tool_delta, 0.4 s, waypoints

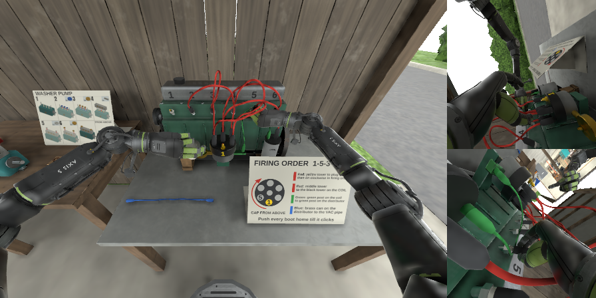R 142 308 603, -40 -4 92, -91 15 -39, 11, tips 4 32 123, 16 56 125, -1 61 126, -11 43 56, -22 42 50. L -105 332 396, 58 40 71, -80 12 59, 68, tips 14 -5 124, 24 -88 125, 7 -89 125, -10 -40 66, -21 -39 60. Base. Head 0 41. Camera 678, 0 66 75, 100 0 0

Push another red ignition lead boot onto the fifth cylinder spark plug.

R498499503501501500489t515539482i504481492m507479490r500500500l500500500 L500503503500500500500t500500500i500500500m500499499l500500499 B500500500
